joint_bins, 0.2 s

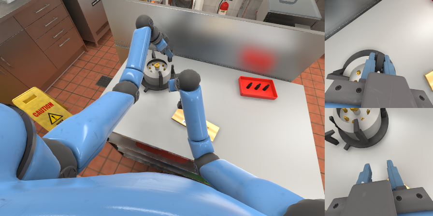R joints -31 21 115 -5 -102 6, 551 44 1055, 52 22 -83, 39 -92 0, 37. L joints 0 52 62 28 -94 -50, 761 113 1075, 30 -47 -83, -84 -54 1, 20. Torso joints 696. Base. Camera 97 14 1606, 50 11 -86, 21 -98 0

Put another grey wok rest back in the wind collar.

128 128 128 128 128 128 102 126 139 93 134 144 104 29 128 128 128 128
